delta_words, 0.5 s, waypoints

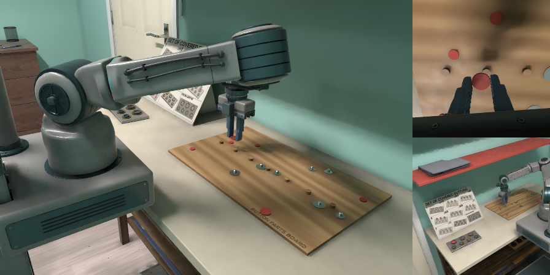R 96 423 921, 1 100 -1, 67 -1 -74, 26. Base. Camera 484, 1 43 90, 100 -2 0

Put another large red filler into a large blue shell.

R left 90 away 80 ccw 7 close 2 B500500500
